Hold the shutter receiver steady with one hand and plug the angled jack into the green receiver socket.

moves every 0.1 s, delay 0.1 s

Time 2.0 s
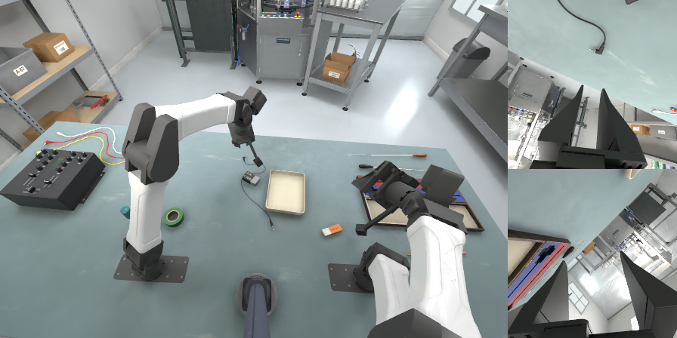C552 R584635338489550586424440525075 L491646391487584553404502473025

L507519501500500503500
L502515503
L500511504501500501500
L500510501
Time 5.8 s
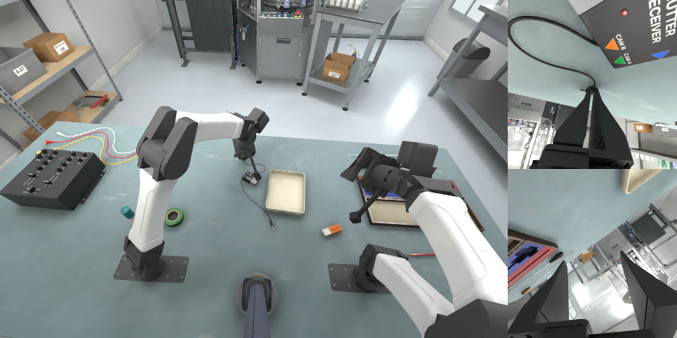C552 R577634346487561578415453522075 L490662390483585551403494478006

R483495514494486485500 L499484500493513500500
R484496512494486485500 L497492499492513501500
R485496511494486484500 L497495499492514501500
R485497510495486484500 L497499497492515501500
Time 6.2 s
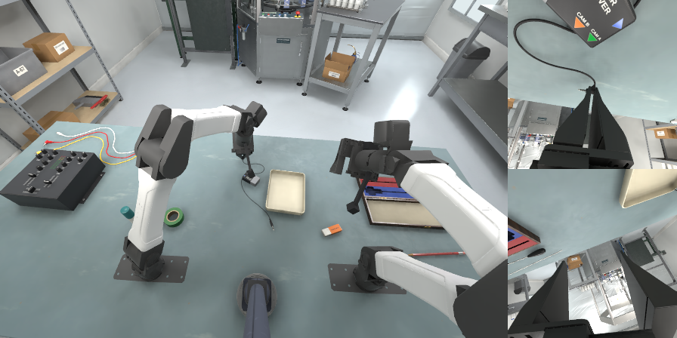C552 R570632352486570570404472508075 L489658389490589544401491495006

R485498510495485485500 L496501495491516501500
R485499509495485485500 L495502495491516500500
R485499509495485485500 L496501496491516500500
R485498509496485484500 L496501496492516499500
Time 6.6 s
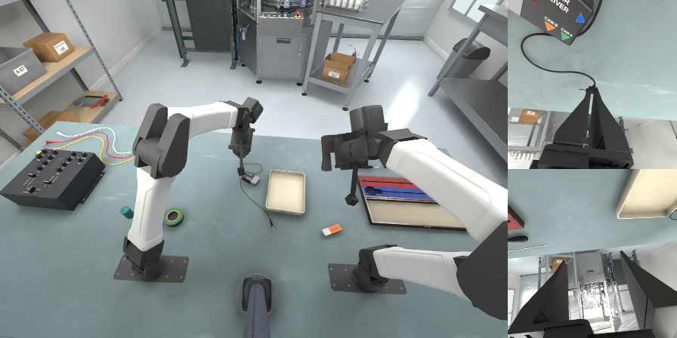C552 R564632355487577563401492490075 L488658387499593536402492518006

R486498509496485485500 L497501496493516499500
R486499508496485485500 L496501497493516498500
R486500508496485485500 L497500497493516498500
R485500507496484485500 L497500498494517497500
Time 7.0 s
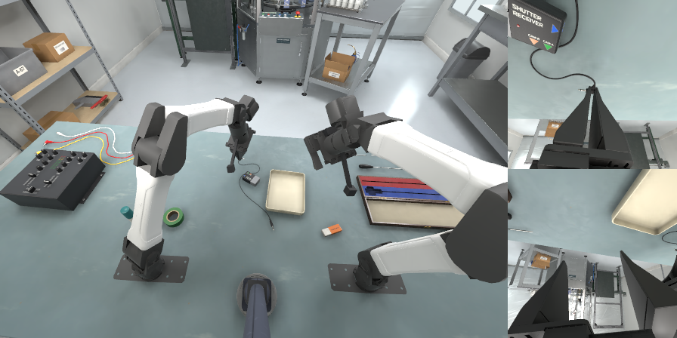C552 R558632359490582557405509470075 L486657386508596528408496539006

R485499507496484485500 L498501498495517497500
R485499506497484485500 L497502498495517497500
R485500505497484485500 L498502498495516496500
R485501505496484485500 L498502499495516495500
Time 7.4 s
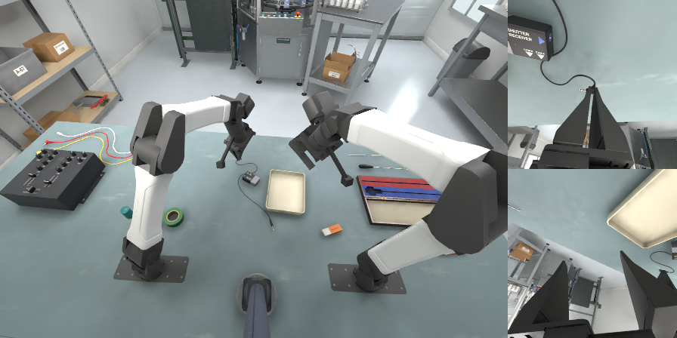C552 R551632361494585552417524450075 L486657385517597520420502560006

R484501505496484485500 L499502499496516495500
R484500505497484485500 L499502500497517495500
R483501505497484486500 L499502499497517495500
R483501506497484486500 L499501500497516494500
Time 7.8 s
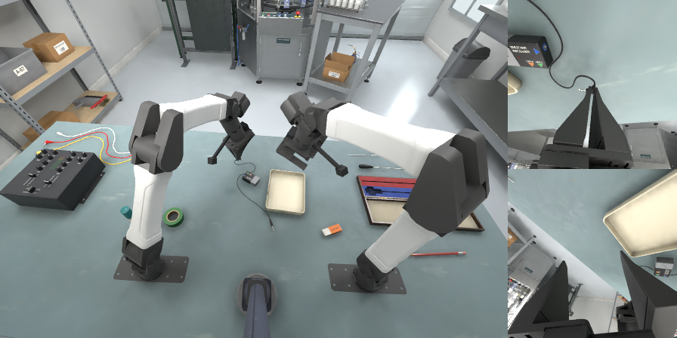C552 R545632363500588547435536433075 L486657385527595512436509576006

R482502505497484486500 L499501500498516493500
R482502504497483485500 L500501501499516493500
R483502503497483485500 L501501501499516493500
R483502504497483486500 L501501501499515492500
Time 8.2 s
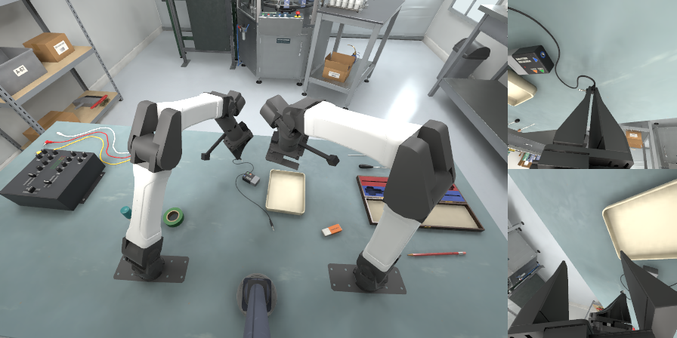C552 R538633365505589545458542420075 L486656385537593504455515588006

R481502504497483486500 L501501501500515491500
R480502504497483486500 L501501501501515491500
R480503502497484485500 L501502501501515491500
R481504502496484485500 L501503500501514491500
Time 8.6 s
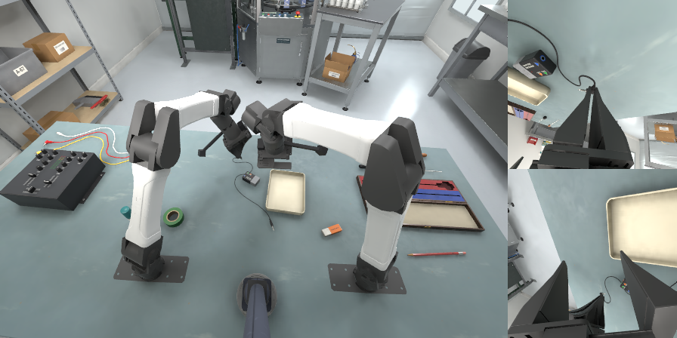C552 R530634366510590543485544412075 L486655386548588498476516596006

R481504502496483486500 L501504499501514491500
R481504502497483486500 L500505497501514491500
R481505500497483486500 L500506497501514490500
R480507500497483485500 L500507497501513490500
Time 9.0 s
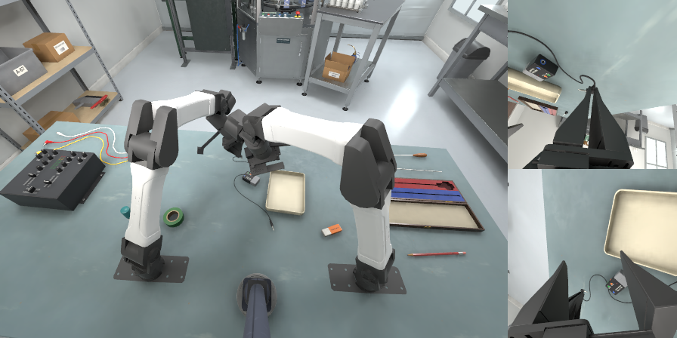C552 R523635366517589542512541409075 L487654387558581492497512599006

R479508500496483485500 L501507498502511490500
R478508500496483486500 L501506500503510491500
R478508499496483486500 L501503501504509492500
R479509498497483486500 L501500501504507493500
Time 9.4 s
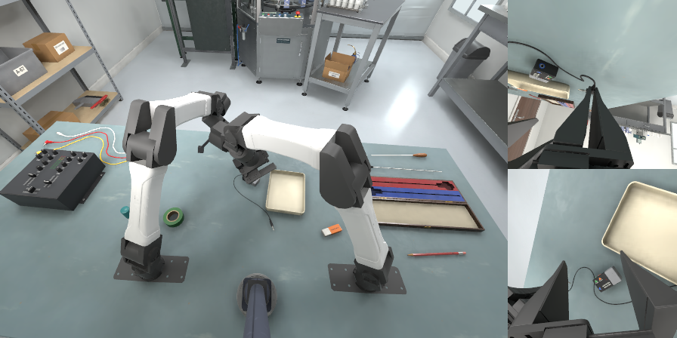C552 R515638366522588542538532413075 L488654388567574487514505599006

R479510497497483485500 L500500499503504494500
R479511496496483485500 L498499499502503496500
R480512496496483486500
R481512497496483486500 L500494501502500498500
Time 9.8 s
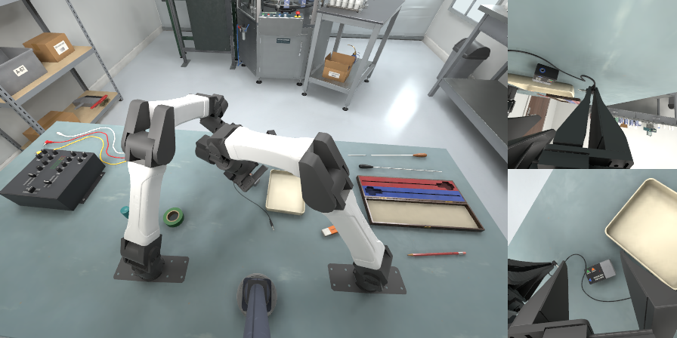C552 R506641364528586543561519423075 L488655388570570486520501598006

R481514497496484485500
R480516498497485486500
R484517499497487489500
R490516500498491492500
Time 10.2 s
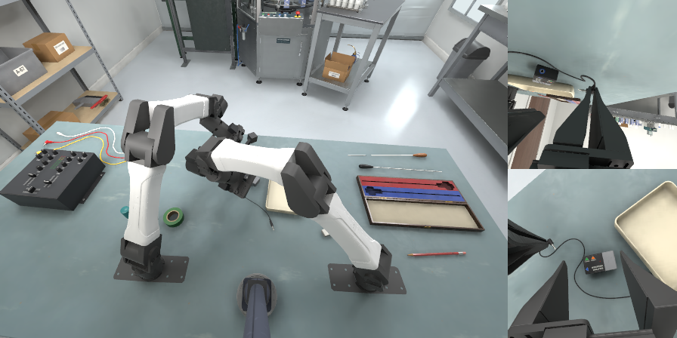C552 R499647363532583546577505437075 L488655388570570486519500598006

R496514502499494494500
R500511504500497496500
R501508503500498497500
hold
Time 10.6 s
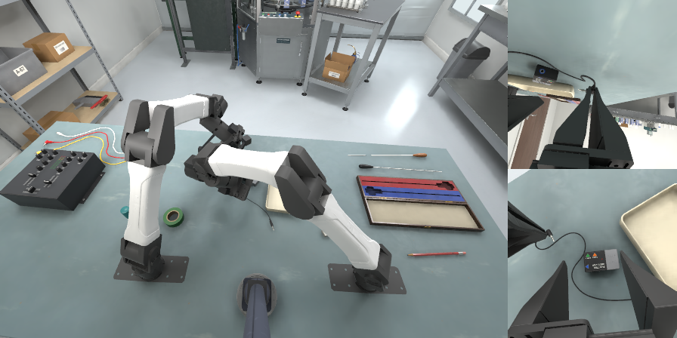C552 R498650364534582546581500441075 L488655388570570486519500598006

hold
R500504497500501501500
R500503494500502504500
R504507493500504506500
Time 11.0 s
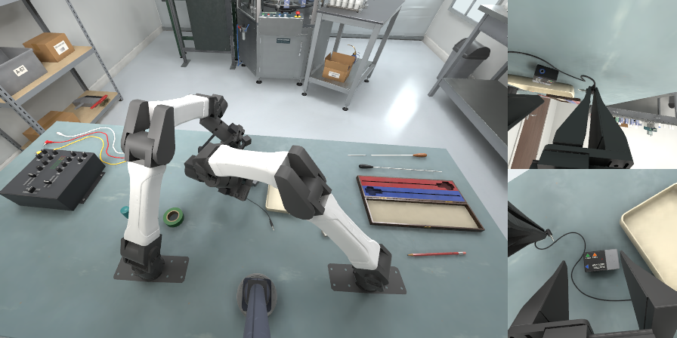C552 R498650364533582546581500441075 L488655388570570486519500598006

R505508494500505507500
R503508496500504506500
R500508498
R500507499500501503500
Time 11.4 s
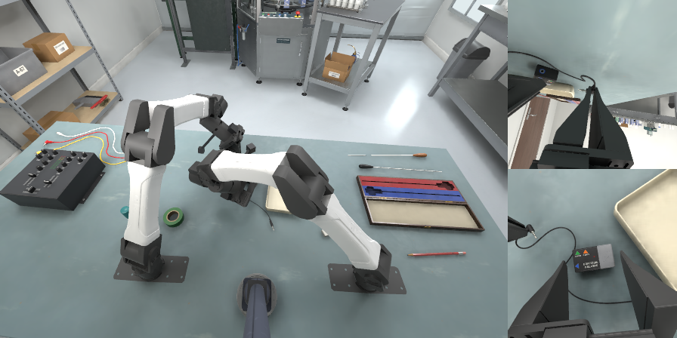C552 R500657362533584543578502437075 L488655388570570486519500598006

R500507500500501502500
R501507501
R502510501499501501500
R503511501
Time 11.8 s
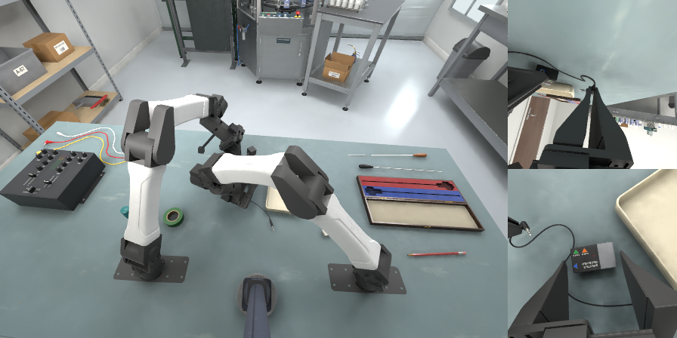C552 R500660362532584543578503437075 L488655388570570486519500598006

R503511501
R503512501499500500500
R503511501
hold
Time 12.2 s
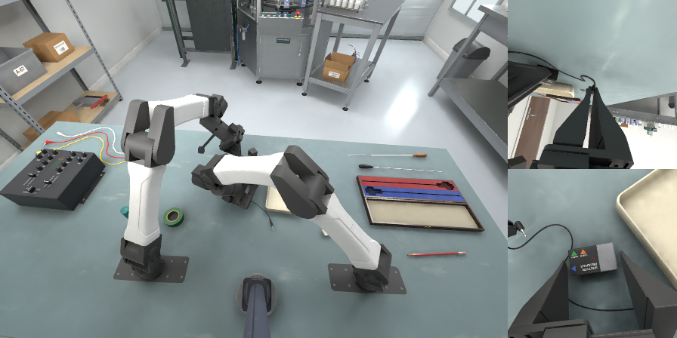C552 R501662362532584543578504437075 L488655388570570486519500598006

hold
hold
R502506500499500499460
R502506500499500499460
R502506501499500499460
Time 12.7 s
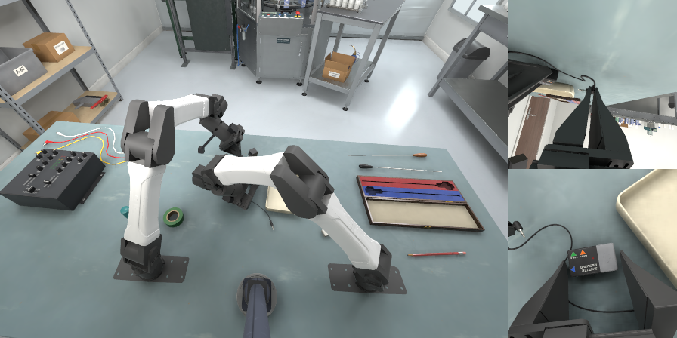C552 R501662362532584543578503437064 L488655388570570486519500598006

R502506501499500500490
R501503501500500500490
R500497501500500501490
R499495501501497502500
R498494501502492502500
R499494501502489502500
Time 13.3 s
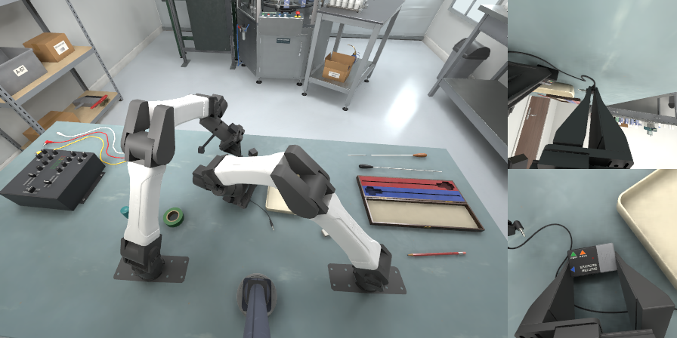C552 R500662362530584545579504439060 L488655388570570486519500598006

R499494502501489502500
R499495502501490502500 L504496499501502499500
R498496500500492502500 L509502496500505499500
R500501497498495502500 L516505493499509499500
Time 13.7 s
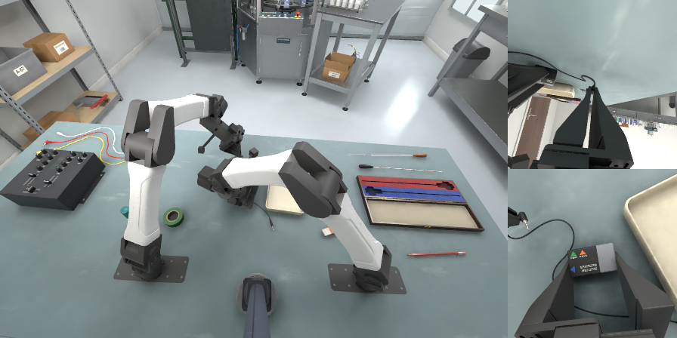C552 R501662363523584549587505450060 L489655387570570485521500598006

R501510493494497501500 L525508490499514499500
R502518488491498501500 L526510486499516499500
R503524484488498500500 L518512483498513500500
R505530481485499500500 L511508486499508499500
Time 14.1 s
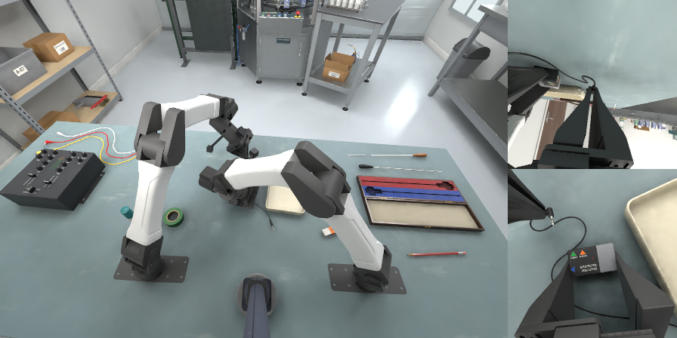C552 R501663362522585549588505453060 L496657384566570474537499593006

R506534479483499500500 L508500493501505498500
R506536477 L505498495501503498500
R506536477483499500500 L502500493501502499500
R507537477482499499500 L502500492
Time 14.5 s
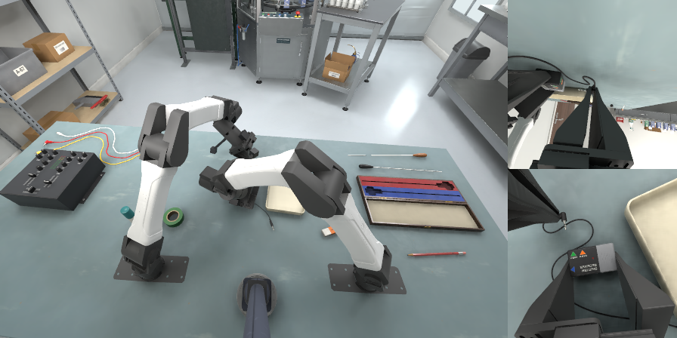C552 R501663362521585549588505453060 L498658382566570471542498591006

hold
R506536477 L503492500
hold
hold
L502493498
